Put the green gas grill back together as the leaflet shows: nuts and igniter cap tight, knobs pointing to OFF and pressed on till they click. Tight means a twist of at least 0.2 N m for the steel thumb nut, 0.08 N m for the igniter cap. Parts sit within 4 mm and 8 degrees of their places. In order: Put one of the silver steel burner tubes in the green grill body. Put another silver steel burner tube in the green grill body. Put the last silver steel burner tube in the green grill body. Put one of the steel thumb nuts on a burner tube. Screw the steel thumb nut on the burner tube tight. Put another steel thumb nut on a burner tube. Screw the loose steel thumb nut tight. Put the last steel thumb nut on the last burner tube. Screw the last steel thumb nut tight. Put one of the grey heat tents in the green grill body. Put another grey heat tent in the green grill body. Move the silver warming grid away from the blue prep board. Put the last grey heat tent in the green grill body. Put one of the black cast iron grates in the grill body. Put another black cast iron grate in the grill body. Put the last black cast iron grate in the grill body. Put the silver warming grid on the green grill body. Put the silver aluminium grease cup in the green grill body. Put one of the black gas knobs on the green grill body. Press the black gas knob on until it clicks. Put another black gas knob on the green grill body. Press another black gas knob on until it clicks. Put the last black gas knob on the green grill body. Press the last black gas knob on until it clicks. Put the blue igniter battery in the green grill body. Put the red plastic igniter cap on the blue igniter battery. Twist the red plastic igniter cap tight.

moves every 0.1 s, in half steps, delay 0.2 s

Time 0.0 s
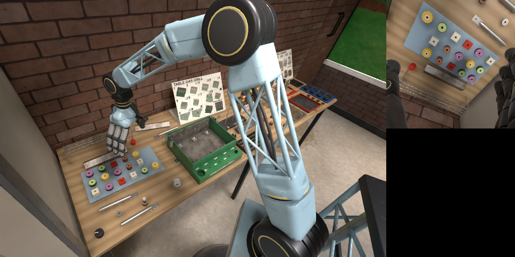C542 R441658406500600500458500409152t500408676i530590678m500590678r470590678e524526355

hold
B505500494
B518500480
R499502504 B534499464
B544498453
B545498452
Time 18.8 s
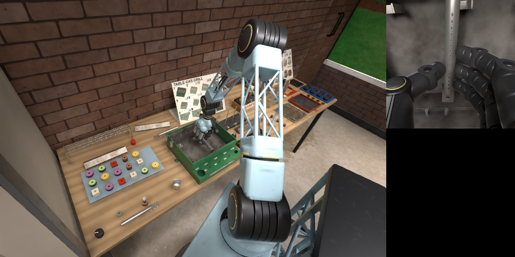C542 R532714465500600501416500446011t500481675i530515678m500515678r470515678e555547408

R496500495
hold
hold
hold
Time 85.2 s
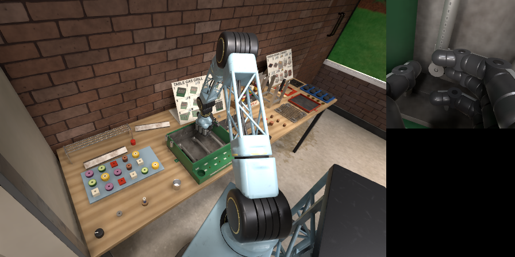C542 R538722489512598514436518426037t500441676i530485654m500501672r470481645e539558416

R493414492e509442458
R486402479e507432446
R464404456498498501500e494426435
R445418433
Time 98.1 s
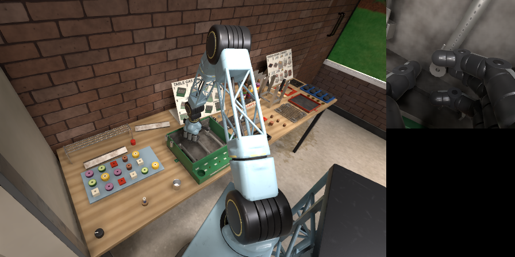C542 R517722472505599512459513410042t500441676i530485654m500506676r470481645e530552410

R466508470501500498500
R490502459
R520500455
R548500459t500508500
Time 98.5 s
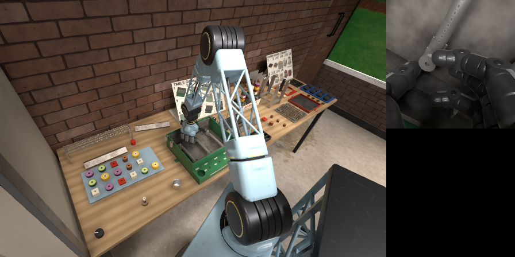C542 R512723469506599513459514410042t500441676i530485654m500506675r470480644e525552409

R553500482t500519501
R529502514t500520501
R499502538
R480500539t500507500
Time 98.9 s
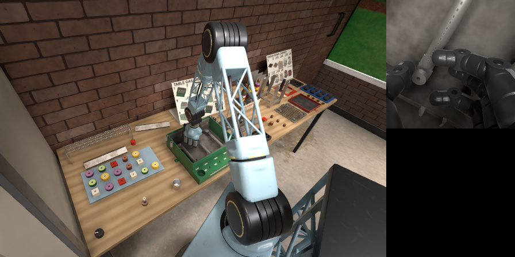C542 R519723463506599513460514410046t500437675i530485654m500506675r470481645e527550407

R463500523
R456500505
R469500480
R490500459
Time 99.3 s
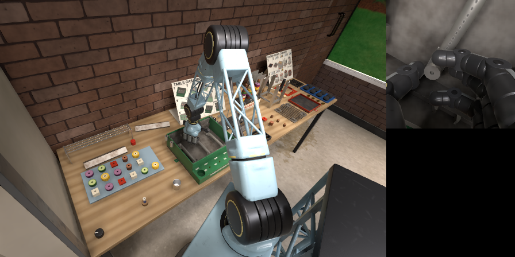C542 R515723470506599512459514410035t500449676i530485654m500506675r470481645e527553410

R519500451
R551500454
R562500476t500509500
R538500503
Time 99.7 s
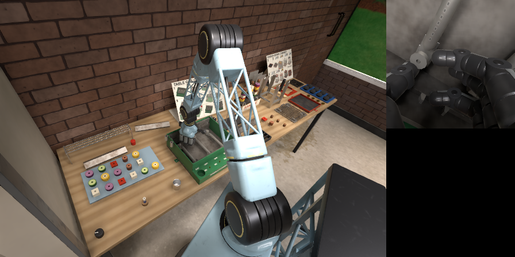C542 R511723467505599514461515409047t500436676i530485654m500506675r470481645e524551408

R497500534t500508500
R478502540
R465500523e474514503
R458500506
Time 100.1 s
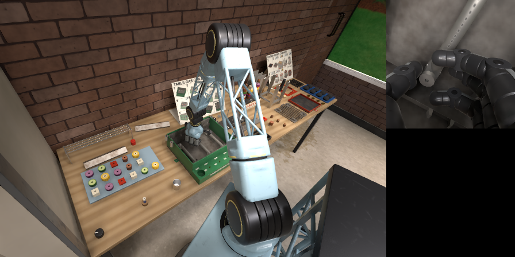C542 R519723467506599513460514410039t500444676i530485654m500506675r470481645e530551409

R470500482
R491500461
R521498452
R550500456
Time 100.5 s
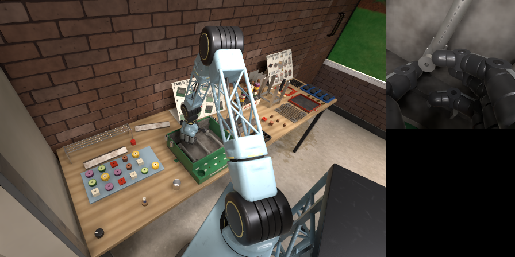C542 R512724469506599513459514410039t500444676i530485654m500506675r470480645e525553409

R555498480
R531500512t500512501
R499502538
R480502539
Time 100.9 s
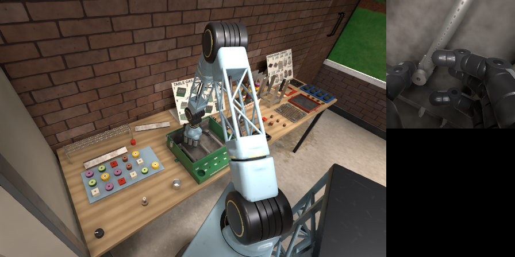C542 R519723463506599513460514409046t500437675i530485654m500506675r470481645e527550408

R465498523
R456498505
R470500482
R491500463
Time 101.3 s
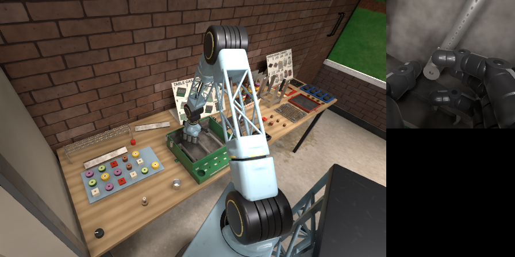C542 R515724470506599512459514410042t500441676i530485654m500506675r470481645e528553410

R523500456
R550500458t500507500
R553498482t500513501
R529500514t500514501
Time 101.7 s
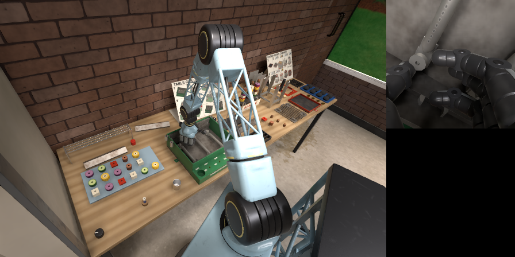C542 R512724466506599513460514409053t500430675i530485654m500506675r470481645e524551408

R499502538
R480502539
R463498523e476512503
R456498507
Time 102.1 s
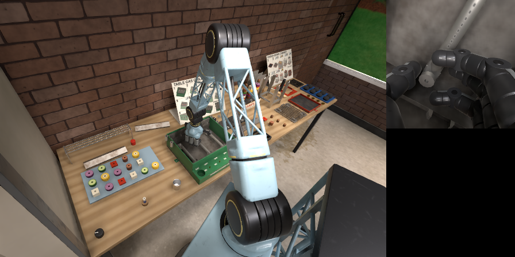C542 R519724468506599513459514410041t500442675i530485654m500506675r470481645e529551409

R470500482
R491500461
R520498455t500502500
R550500456t500508500
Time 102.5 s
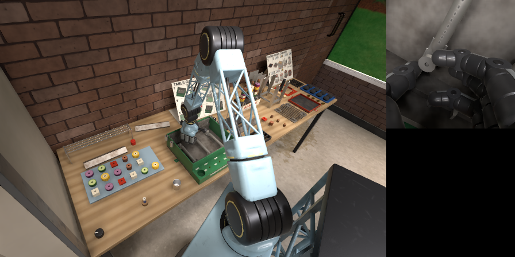C542 R512724469506599512459514410041t500442675i530485654m500506675r470480645e525553409

R555498482t500514501
R529500512t500515501
R499502538
R480502539
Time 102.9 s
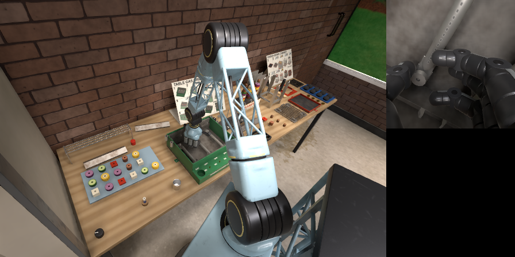C542 R519723463506599513460514410046t500437675i530485654m500506675r470481645e528550408

R463498523
R456498507
R470500482
R491500461
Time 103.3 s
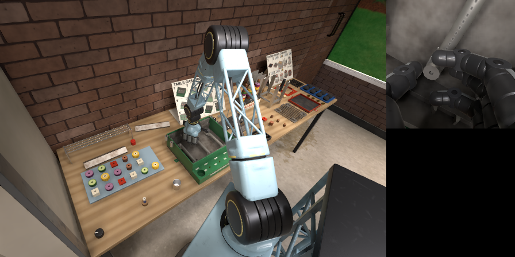C542 R515724470506599512459514410040t500444675i530485653m500506675r470481645e528553410

R522500454t500503500
R550500456
R555498480
R529500512t500513501
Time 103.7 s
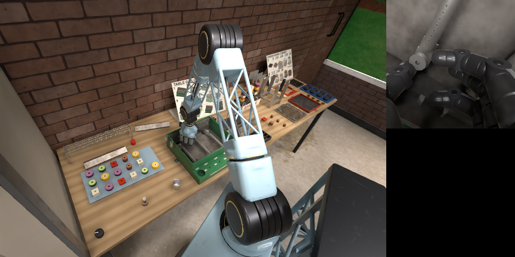C542 R512724466506599513461514409052t500431675i530485653m500506675r470481645e525551408

R499502538
R485502540
R485498521e488508503
R492498507
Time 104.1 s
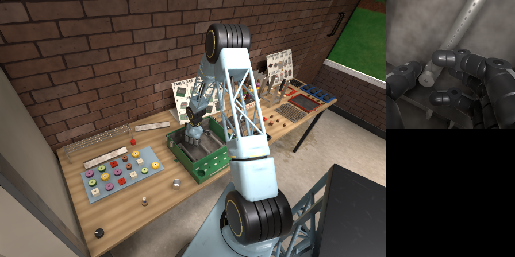C542 R519724467506599513459514410041t500442675i530485653m500506675r470481645e530552410

hold
hold
R502500499
hold
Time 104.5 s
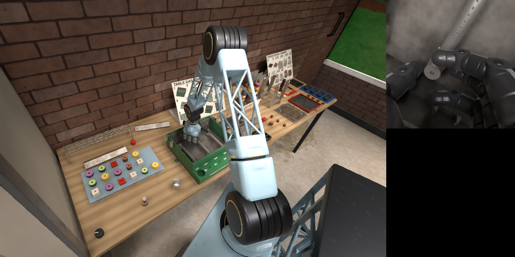C542 R517724470506599513459514410041t500442675i530485653m500506675r470481645e528553410

R490500501
R469500501
R464500490
R476500469
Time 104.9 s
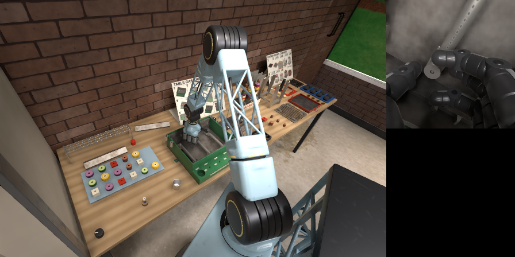C542 R516724471506599513459514410041t500442675i530485653m500506675r470481645e528553410

R504498457
R539500455t500505500
R557500469
R547500497t500514501
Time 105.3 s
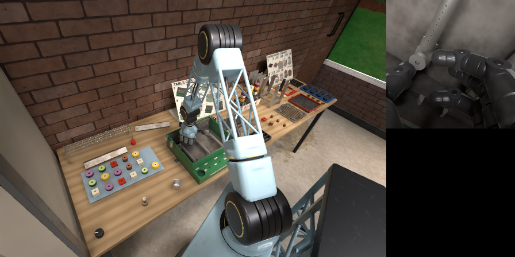C542 R512724466505599513461514409052t500431675i530485653m500506675r470481645e524552408

R512500528
R489502541
R472500531
R457498517
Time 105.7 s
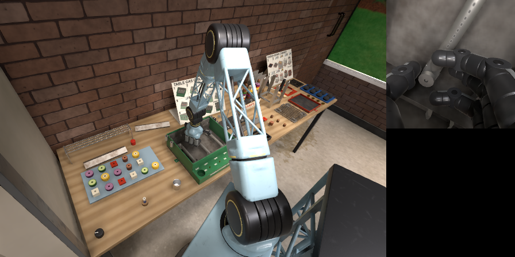C542 R519724467506599513459514410042t500441675i530485653m500506675r470481645e529551409

R461500495
R480500468
R504498457
R539500455t500505500
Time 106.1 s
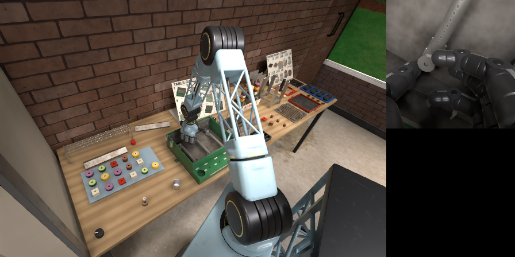C542 R512724469506599513459514410042t500442675i530485653m500506675r470480645e526553410

R556500469t500511501
R544498495
R510500528t500511501
R490502543t500506500
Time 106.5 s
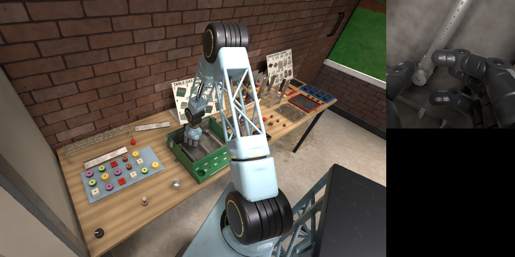C542 R519724463506599513460514410046t500437675i530485653m500506675r470481645e527550408

R472500533t500503500e483516507
R459498516i500500501
R460500493
R478502469
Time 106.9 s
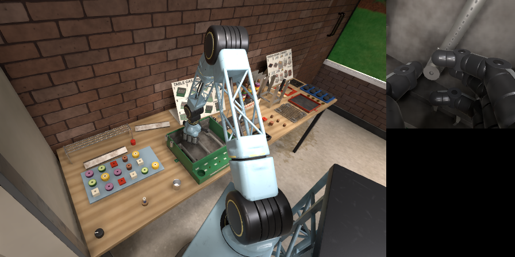C542 R515724470506599512459514410039t500444675i530485653m500506675r470481645e528553410

R504500457
R538500453
R557500467
R546498495t500513501
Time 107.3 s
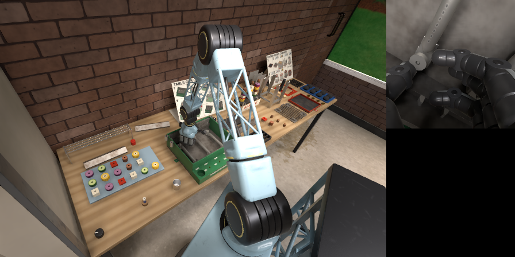C542 R512724466506599513461514409051t500432675i530485654m500506675r470481645e524552408

R512500528
R489502541
R472500531
R456500515
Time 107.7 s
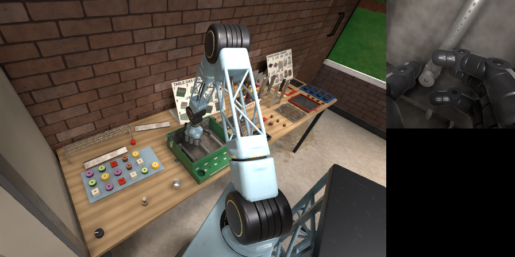C542 R519724467506599513459514410042t500441675i530485653m500506675r470481645e529551409

R461500495
R481500470
R504498457
R538500453
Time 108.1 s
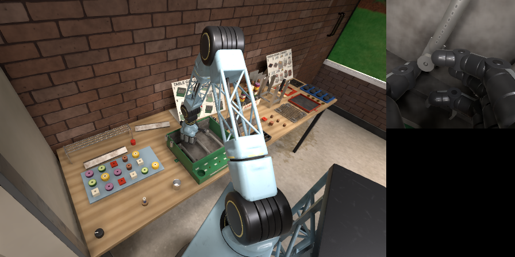C542 R512724469506599513459514410042t500441675i530485654m500506675r470480645e526553410

R555500467t500510500
R545498497t500516501
R513500530t500511501
R490502543t500505500
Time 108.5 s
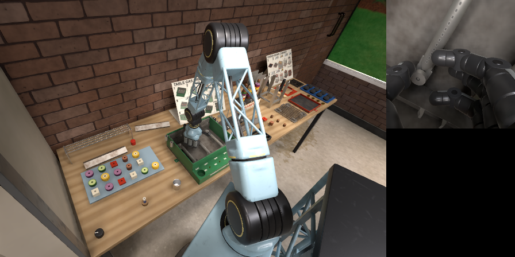C542 R519724463506599513460514410047t500436675i530485654m500506675r470481645e527550408

R472500531
R457500517i500501501
R461500495e464502492
R478500469
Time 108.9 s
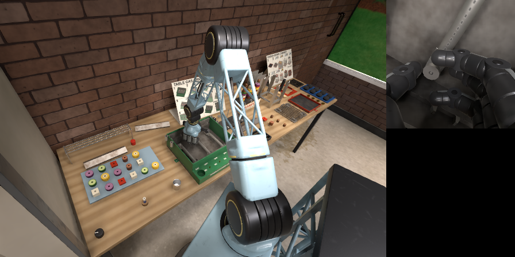C542 R515724470506599512459514410040t500443675i530485654m500506675r470481645e529553410

R504498455t500502500
R540500453t500506500
R557500467
R546500495t500514501
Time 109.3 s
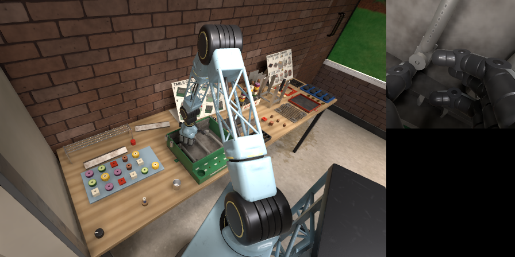C542 R512724466506599513461514409052t500431674i530485654m500506675r470481645e524552408

R512500528
R489502541
R470500534
R457500517
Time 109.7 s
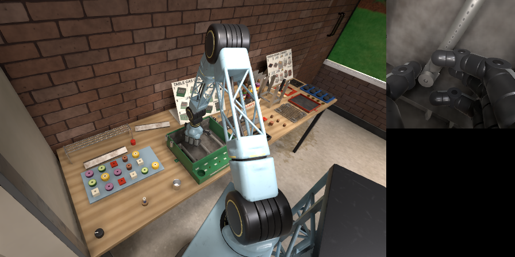C542 R519724467506599513459514410041t500442675i530485653m500506675r470481645e529551409

R461502495i500501501
R480500468
R504498457t500502500
R539500455t500506500i500500499
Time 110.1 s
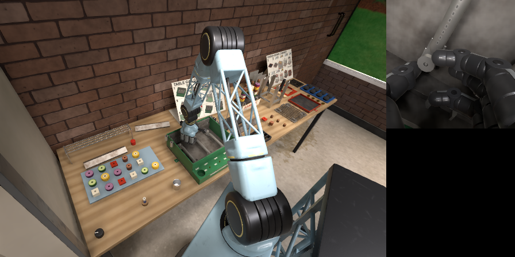C542 R512724469506599513459514410041t500442675i530485654m500506675r470480645e526553410

R557500467
R546498495t500514501
R512500528
R490502543
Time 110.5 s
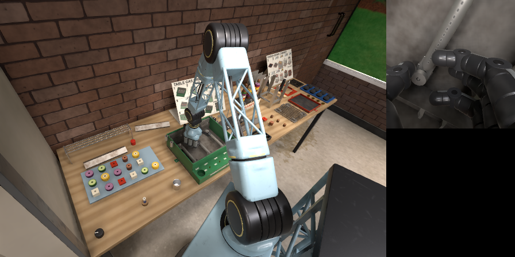C542 R519724463506599513460514409046t500437675i530485653m500506675r470481645e527551408

R482500532i500500501
Ri500501503
R497500503
Ri500501503
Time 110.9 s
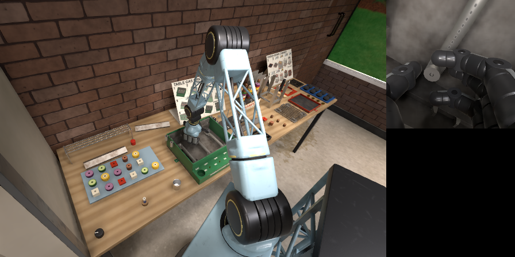C542 R517724470506599512459514410041t500442675i530485653m500506675r470481645e529553410

hold
R490502501i500502503
R470502503
R464502490i500503502
R478502469i500503501
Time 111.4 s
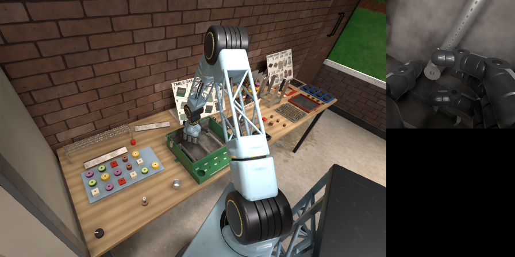C542 R516724470506599513459514410041t500442675i530484654m500506675r470481645e528553410

R504500457i500501499
R541500455t500506500i500499498
R557500469
R546498495t500514501e520498503
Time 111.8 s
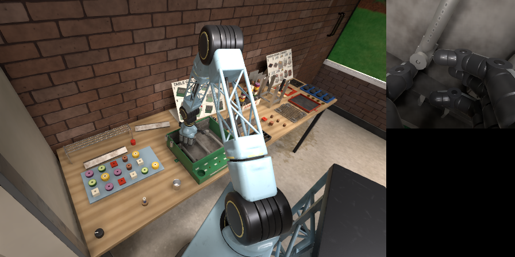C542 R511724467506599513460514409049t500434674i530487655m500506675r470481645e524552409

R510500528
R487502541
R472500533i500499500
R458500519i500500502
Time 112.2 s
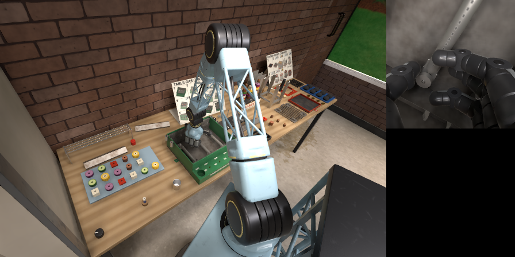C542 R519724466506599513460514410042t500441675i530485653m500506675r470481645e529551409

R459500495i500500502
R478500469i500500501
R499500461
R525500465t500506500i500500499
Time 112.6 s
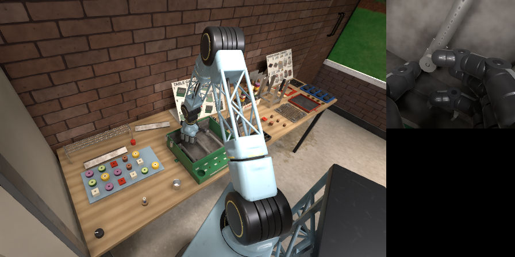C542 R512724470506599512459514410042t500441675i530485654m500506675r470480645e525553410

R535500471
R528498475t500514501
R513500480t500513501
hold
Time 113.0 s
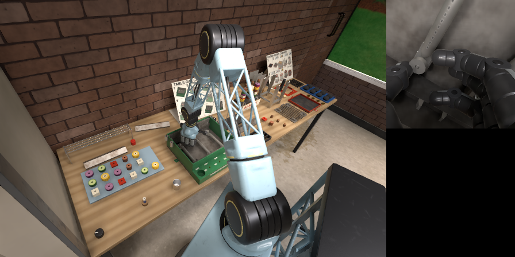C542 R514724465506599513462514409054t500429674i530485654m500506675r470481645e525551408

hold
R515502479
R524502476
R527500494t500514502
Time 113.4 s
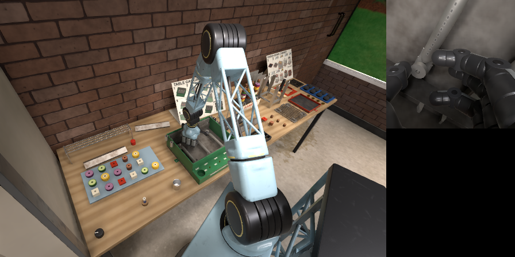C542 R515724465506599513461514409056t500427673i530485654m500506675r470481645e526551408

R518498526502498499500t500510501
R504494541504474499500t500506500
R491486540508454498500t500503500
R490488524506464498500
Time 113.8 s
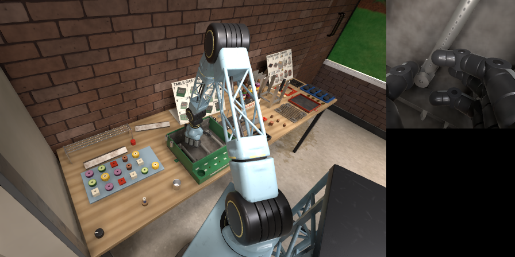C542 R520724465506599513461515409044t500439675i530485654m500506675r470481645e529551409

R496494507502486499500
hold
hold
Rt500516500m500493495
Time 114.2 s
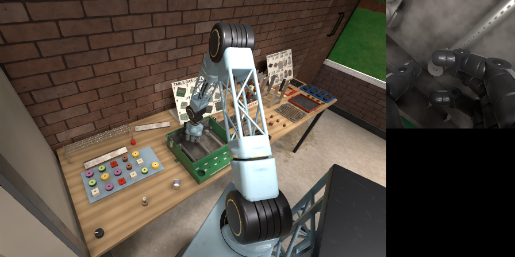C542 R518722471504598517483518403041t500442675i530485653m500506675r470481645e532551409

Rt500516501m500488493
Rt500517500m500488493
Rt500516500m500489493
Rt500516500m500490493
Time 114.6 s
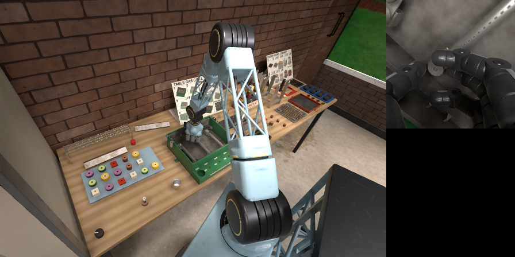C542 R518722471504598517483518403026t500452675i530485653m500501672r470481645e532550409

Rm500489492
hold
hold
hold
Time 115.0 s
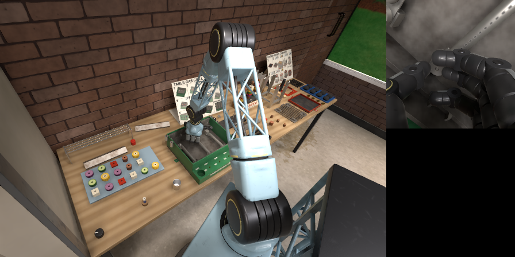C542 R518722471504598518482518403016t500457677i530485653m500497669r470481645e532550409

Rt500515500
hold
R499504496
Rt500514499
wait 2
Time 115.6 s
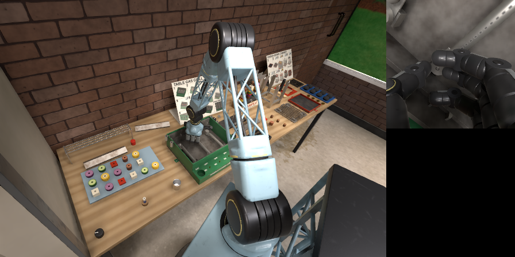C542 R518721471504598518482519403016t500457679i530485653m500497669r470481645e532550409

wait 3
R498508501498508501500
R498510507498518501500
R499510511498524501500
R498508513498524501500
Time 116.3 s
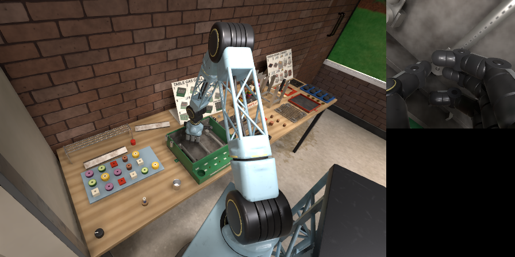C542 R518721471504598519480519404016t500458679i530485653m500497669r470481645e531550409

R498508513498524501500
R500510513498524501500t500511499
R500510513500526500500t500513499
R500510513500526500500t500513499
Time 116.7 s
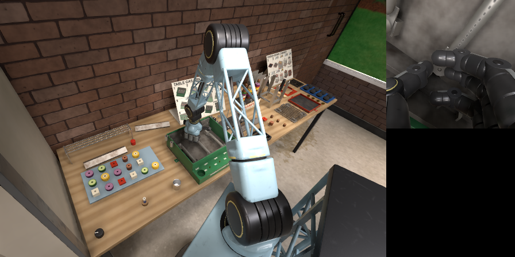C542 R518721472507598517464518408016t500461679i530485653m500500669r470481645e528551409

R500510513500524500500t500513499
R501510512500524500500
R501510512500526500500e476514503
R501512512500524500500e476514505
